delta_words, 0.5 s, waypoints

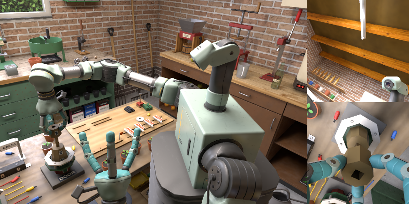R -390 555 755, 1 100 2, 67 1 -74, 36, tips 0 -26 146, 23 13 146, -23 13 146. L -89 338 438, -11 -83 55, 16 -56 -81, 142, tips 0 82 147, 71 -41 147, -71 -41 147. Base. Camera 813, 2 48 88, 100 -5 0

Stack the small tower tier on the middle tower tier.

R down 13 near 1 tipaway 0 close 15t500522490i475484486m524483487 L right 0 tipaway 0 B500500500
